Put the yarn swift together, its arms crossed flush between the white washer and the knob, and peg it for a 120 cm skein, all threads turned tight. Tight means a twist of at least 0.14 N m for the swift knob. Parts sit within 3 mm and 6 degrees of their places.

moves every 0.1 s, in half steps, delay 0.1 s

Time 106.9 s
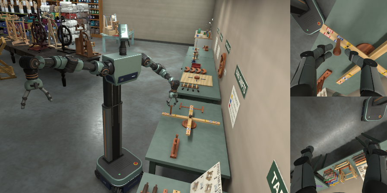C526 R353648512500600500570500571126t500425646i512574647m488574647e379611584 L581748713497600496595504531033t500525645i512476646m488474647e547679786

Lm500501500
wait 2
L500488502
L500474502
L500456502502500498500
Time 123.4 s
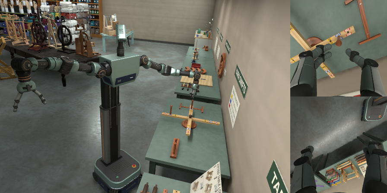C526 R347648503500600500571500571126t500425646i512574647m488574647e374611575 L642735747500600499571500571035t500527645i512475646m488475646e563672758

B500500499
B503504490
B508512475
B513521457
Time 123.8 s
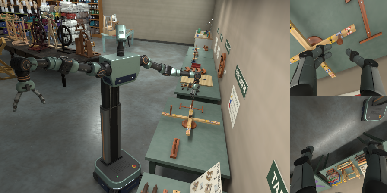C526 R344648506500600500572500569126t500425646i512574647m488574647e373611576 L644735744500600499572500569035t500527645i512475646m488475646e564672757

B517527444
B520532435
B522534432
B521531435
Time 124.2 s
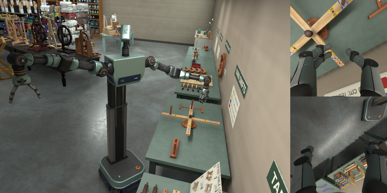C526 R329648528500600500583500556126t500425646i512574647m488574647e369610591 L663735713500600499583500556035t500527645i512475646m488475646e585672740

B518526444
B513520456
B507512474
hold
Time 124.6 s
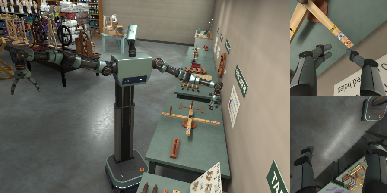C526 R319647549500600500590500543126t500425646i512574647m488574647e366611607 L677736681499600499590501543035t500527645i512475646m488475646e604672719

hold
hold
hold
hold
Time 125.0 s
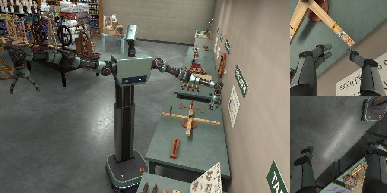C526 R316648550500600500590500543126t500425646i512574647m488574647e366611609 L676735680500600499591500542035t500527645i512475646m488475646e606672717

hold
hold
hold
hold
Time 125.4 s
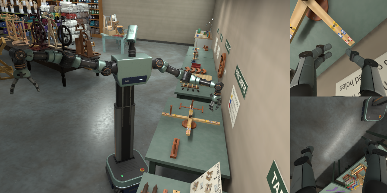C526 R317648550500600500590500543126t500425646i512574647m488574647e366611609 L677736680500600499591501543035t500527645i512475646m488475646e606672717

hold
L487500494
L477504482
L457508464500502500500
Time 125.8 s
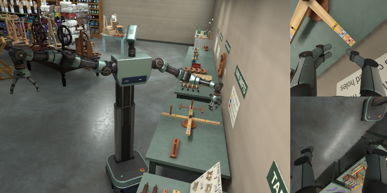C526 R317648550500600500590500543126t500425646i512574647m488574647e366611609 L675736679500600499591500543035t500527645i512475646m488475646e606672718

L438510449
L422514436500504500500
L415514430
L413516428500504502500
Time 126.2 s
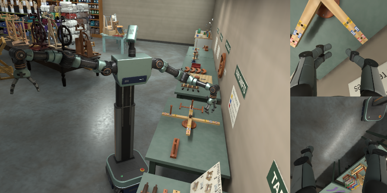C526 R317648550500600500590500543126t500425646i512574647m488574647e366611609 L661738667500600500591500541035t500527645i512475646m488475646e603675722

L413516426
L415516429500504500500
L415516429
L413516428500504502500
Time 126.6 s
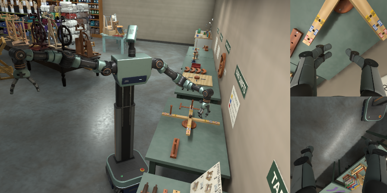C526 R317648550500600500590500543126t500425646i512574647m488574647e366611609 L643742652501600500592499538035t500527645i512475646m488475646e598685718

L415514429
L417516429500502500500
L415516429498504500500
L415516430
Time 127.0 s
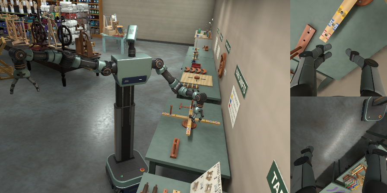C526 R317648550500600500590500543126t500425646i512574647m488574647e366611609 L625746636500600500593500537035t500527645i512475646m488475646e588698707

L415516429500504500500
L417516429
L413516428500504500500
L415516430
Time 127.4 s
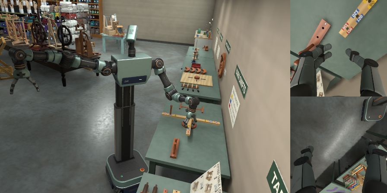C526 R317648550500600500590500543126t500425646i512574647m488574647e366611609 L606749621500600500594500534035t500527645i512475646m488475646e573707692

L415516429500504500500
L419516431
L419516431500504500500
L433512444
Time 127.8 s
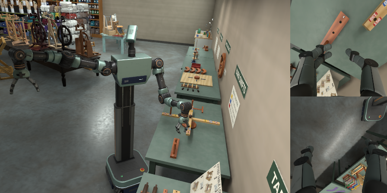C526 R316648550500600500590500543126t500425646i512574647m488574647e366611609 L588753606500600500595500532035t500527645i512475646m488475646e556711677

L445508456
L468506474
L484502487498502502500
L496500497
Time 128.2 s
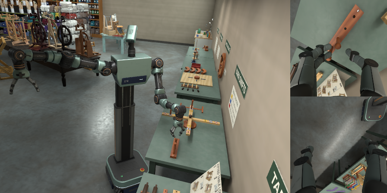C526 R316648549500600500590500543126t500425646i512574647m488574647e366610609 L578755597501600500595499531035t500527645i512475646m488475646e546710669

L498500502
hold
L500498502
hold
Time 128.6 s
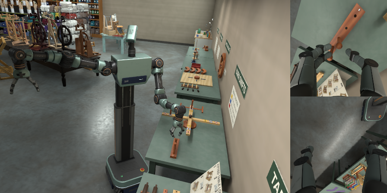C526 R317648550500600500590500543126t500425646i512574647m488574647e366610609 L577755597500600500595500530035t500527645i512475646m488475646e545710669

hold
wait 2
L503498505
L503498505
hold
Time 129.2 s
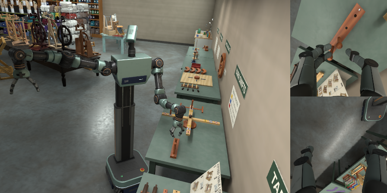C526 R317648550500600500590500543126t500425646i512574647m488574647e366610609 L577755596500600500595500530035t500527645i512475646m488475646e545709669

hold
L505506505
L507514505
L507522505
L505524505
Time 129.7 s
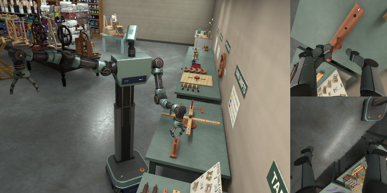C526 R316648550500600500590500543126t500425646i512574647m488574647e366610609 L578757597500600500595500530035t500527645i512475646m488475646e546710669

L503526505
L502524502t500496500i500504500m500503500
L500520502t500495500i500505500m500504500
L500516502t500495500
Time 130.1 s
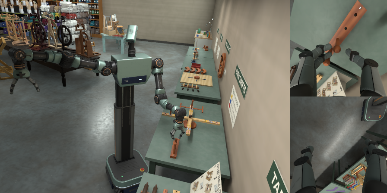C526 R317648550500600500590500543126t500425646i512574647m488574647e366610609 L579762597500600500595500530033t500526645i512475646m488475646e546710670

Lt500495500i500505500m500504500
L502502502t500495500i500505500m500504500
Lt500495500i500505500m500504500
Lt500495500i500505500m500504500
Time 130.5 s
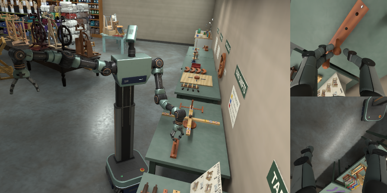C526 R316648550500600500590500543126t500425646i512574647m488574647e366610609 L579764597500600500595500530021t500519645i512481646m488480646e546710670

Lt500495500i500505500m500504500
Lt500500501i500505500m500504500
Lt500495498i500504499m500503499
Lt500482491i500512494m500512495
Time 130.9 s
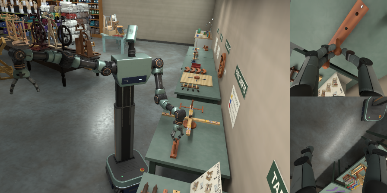C526 R316648550500600500590500543126t500425646i512574647m488574647e366610609 L579764597500600500595500530014t500516646i512486647m488484647e546710670

L501496504t500472484i500519490m500519491
L501486504t500471483i500521489m500522490
L502472502i500521490m500522490
L506458503
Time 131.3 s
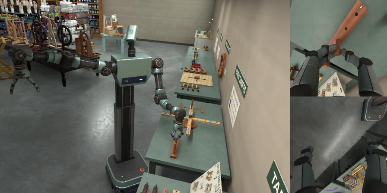C526 R317648550500600500590500543126t500425646i512574647m488574647e366610609 L579763597500600500595500530010t500513644i512488645m488485646e546710670

L513448504
L545456510502502500500
L577464513
L599478525500504500500
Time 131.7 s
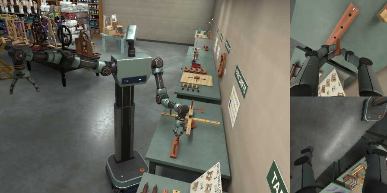C526 R316648550500600500590500543126t500425646i512574647m488574647e366610609 L585753598500600500596500529010t500513644i512488645m488485646e550709669

L605486538
L603488552500504500500
L599486560500504500500
L594486567500506500500
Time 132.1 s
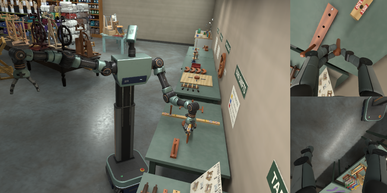C526 R317648550500600500590500543126t500425646i512574647m488574647e366610609 L606751606500600500596500527009t500513644i512488645m488485646e566705673

L589486570
L587488574500504500500
L586488578500504500500
L584488579498504500500
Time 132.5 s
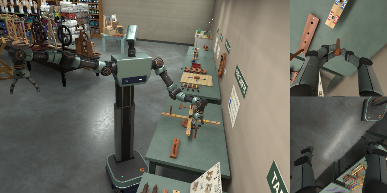C526 R317648550500600500590500543126t500425646i512574647m488574647e366611609 L625748620500600500597500524009t500513644i512488645m488485646e580701684

L583488583498504500500
L579488583500506500500
L579488583
L578488587500504498500
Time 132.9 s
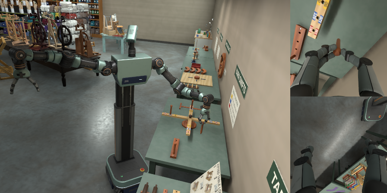C526 R317648550500600500590500543126t500425646i512574647m488574647e366611609 L643746637500600500598500520009t500513644i512488645m488485646e591694697

L576488586500504498500
L576488588500504500500
L574488586500504500500
L573488586500504500500
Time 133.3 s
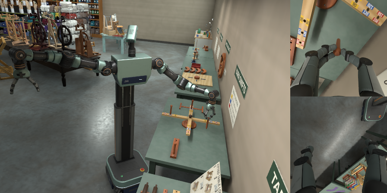C526 R317648550500600500590500543126t500425646i512574647m488574647e366611609 L659743654500600500598500517009t500513644i512488645m488485646e599685706

L572488588500504498500
L567488583500504498500
L560488575t500473485m500523489
L543492554500502500500
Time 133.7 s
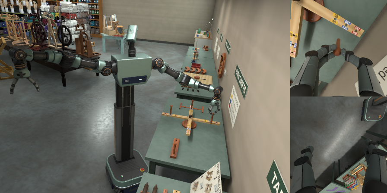C526 R317648550500600500590500543126t500425646i512574647m488574647e366611609 L674741671500600500599500514009t500513644i512488645m488485646e604678710

L526494535
L511496516
hold
hold
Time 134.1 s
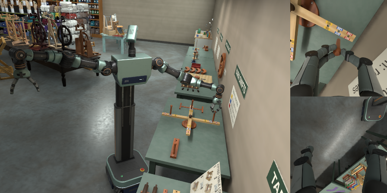C526 R317648550500600500590500543126t500425646i512574647m488574647e366611609 L679740678500600500599500514009t500513644i512488645m488485646e606673707

hold
hold
L498500502
L496500501
hold
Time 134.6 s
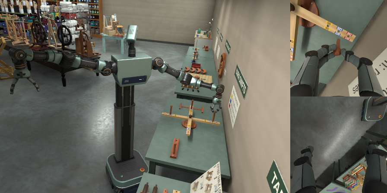C526 R317648550500600500590500543126t500425646i512574647m488574647e366611609 L679741677500600500599500514009t500513644i512488645m488485646e606674708

L498498502500502500500
hold
hold
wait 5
L499500508
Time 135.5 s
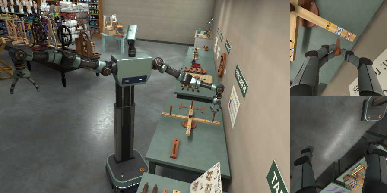C526 R317648550500600500590500543126t500425646i512574647m488574647e366611609 L679741677500600500599500513009t500513644i512488645m488485646e606674708

L497500516
L495502528
L494504537
L494508537
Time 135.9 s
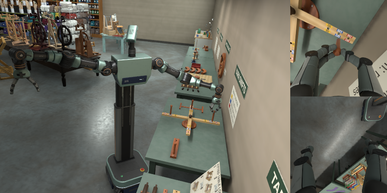C526 R317648550500600500590500543126t500425646i512574647m488574647e366611609 L678741681500600500599500513009t500513644i512488645m488485646e606674711

L497510532
L497512518
L499512508
L498510502
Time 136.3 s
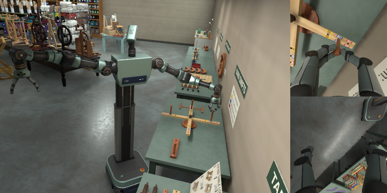C526 R317648550500600500590500543126t500425646i512574647m488574647e366611609 L678744686500600500599500513009t500513644i512488645m488485646e605673716

L500506502
L500504502
hold
L497500504
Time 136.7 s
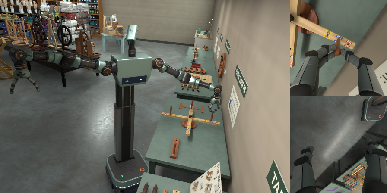C526 R317648550500600500590500543126t500425646i512574647m488574647e366611609 L678745686500600500599500513009t500513644i512488645m488485646e605674716

hold
hold
hold
L500504502
L500508502
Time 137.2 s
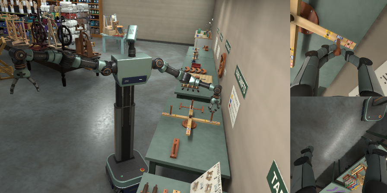C526 R317648550500600500590500543126t500425646i512574647m488574647e366611609 L678745686500600500599500513009t500513644i512488645m488485646e605674716

L498512502
L498510502t500480490i500516493m500518492
Lt500493497i500506498m500507498
Lt500501500i500499500m500499500
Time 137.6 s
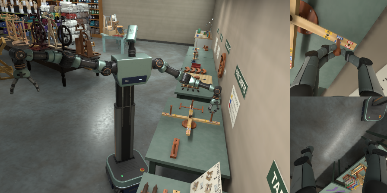C526 R317648550500600500590500543126t500425646i512574647m488574647e366611609 L678748686500600500599500513010t500513644i512488646m488485646e605675715

Lt500502500i500498500m500498500
Lt500502500i500497500m500497500
Lt500503500i500496500m500496500
L500498502t500510500i500489500m500491500
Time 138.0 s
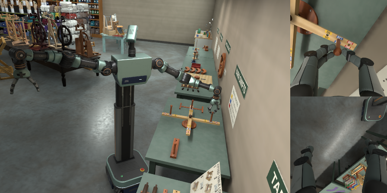C526 R317648550500600500590500543126t500425646i512574647m488574647e366611609 L678748686500600500599500513017t500517645i512484646m488481646e605675714

hold
Li500493500m500496500
Lt500503501
hold
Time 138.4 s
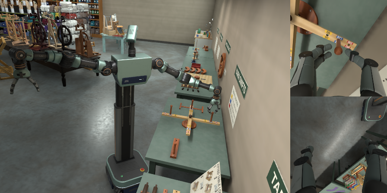C526 R317648550500600500590500543126t500425646i512574647m488574647e366611609 L678748686500600500599500513034t500526645i512475646m488474646e605675714

hold
L500486502
L500470502
L498452502
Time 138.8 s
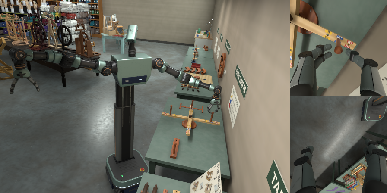C526 R317648550500600500590500543126t500425646i512574647m488574647e366611609 L678746686500600500599500513035t500527646i512474646m488474646e605675715

L491444494
L470452473500498500500
L446474448500494500500
L430498433500494502500
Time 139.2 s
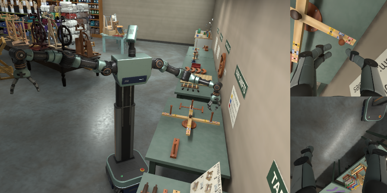C526 R317648550500600500590500543126t500425646i512574647m488574647e366611609 L674737682501600501599499514035t500527646i512474646m488474646e605671721

L423508426500494502500
L422514422498494500500
L422514422498492500500
L422514424500492502500
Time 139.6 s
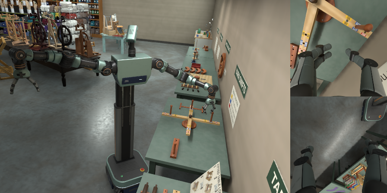C526 R317648550500600500590500543126t500425646i512574647m488574647e366611609 L658738666501600500598499519035t500527646i512474646m488474646e603675724

L423514426500494502500
L422514424498494500500
L424514424498494500500
L422514422500494502500
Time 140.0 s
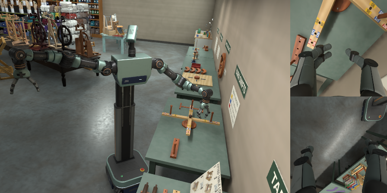C526 R317648550500600500590500543126t500425646i512574647m488574647e366611609 L641742650501600500597499524035t500527646i512474646m488474646e597686717

L422516422500494502500
L424514424500494500500
L424514424500494500500
L424514424500492500500
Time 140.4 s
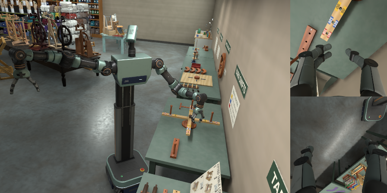C526 R317648550500600500590500543126t500425646i512574647m488574647e366611609 L625745633500600500596500528035t500527646i512474646m488474646e587699703

L424516424500492500500
L424514424500494500500
L422514424500494500500
L422514424498494500500
